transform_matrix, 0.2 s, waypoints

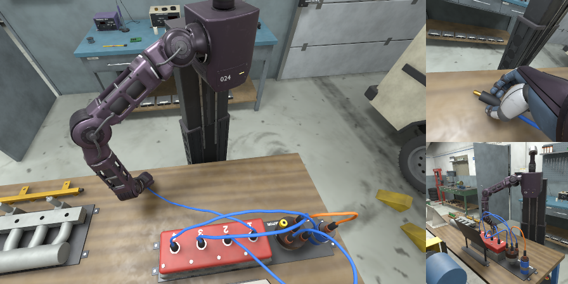R 71 -421 16, -29 -26 -92, -52 85 -8, 22, tips 12 22 104, 20 56 105, 5 56 105, -8 34 56, -18 33 50. Base. Camera 585 -334 803, -56 31 -77, 49 87 -1
matrix: -0.808 -0.516 -0.286 0.071 -0.451 0.853 -0.264 -0.421 0.380 -0.085 -0.921 0.016; gripper: 0.022; thumb: 0.012 0.022 0.104; index: 0.020 0.056 0.105; middle: 0.005 0.056 0.105; ring: -0.008 0.034 0.056; little: -0.018 0.033 0.050
base: 0.000 0.000 0.000

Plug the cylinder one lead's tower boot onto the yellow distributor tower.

matrix: -0.809 -0.517 -0.280 0.070 -0.451 0.851 -0.268 -0.422 0.377 -0.090 -0.922 0.010; gripper: 0.013; thumb: 0.012 0.024 0.105; index: 0.020 0.048 0.106; middle: 0.005 0.052 0.105; ring: -0.008 0.034 0.055; little: -0.017 0.033 0.049
base: 0.000 -0.001 0.000
